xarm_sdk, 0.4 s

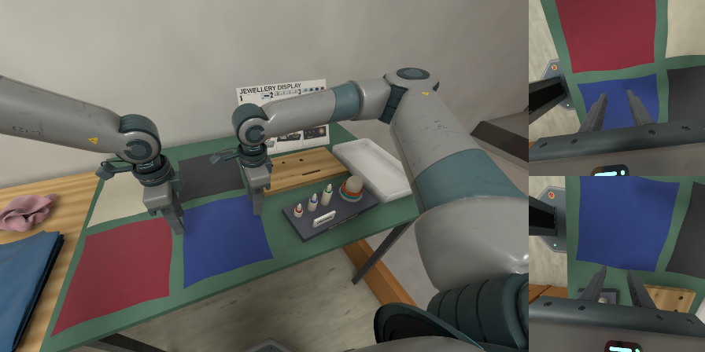R 495 -133 103, 0 0 -100, 100 -2 0, 47. L 499 80 112, 0 0 -100, 100 -2 0, 46. Base. Head -20 43. Camera 134 -29 567, 68 -25 -68, -34 -94 0
right.set_servo_cartesian([495.0, -132.8, 103.1, 179.7, 0.2, 88.9])
right.set_gripper_position(315)
left.set_servo_cartesian([499.2, 79.7, 112.2, 180.0, -0.1, 88.9])
left.set_gripper_position(306)
base.move(0.0, 0.0, 0.0)
head.move(-20.2, 43.0)

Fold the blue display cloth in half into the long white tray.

right.set_servo_cartesian([495.0, -133.0, 57.6, 179.7, 0.1, 88.9])
left.set_servo_cartesian([499.8, 80.2, 60.1, 179.9, 0.0, 88.9])
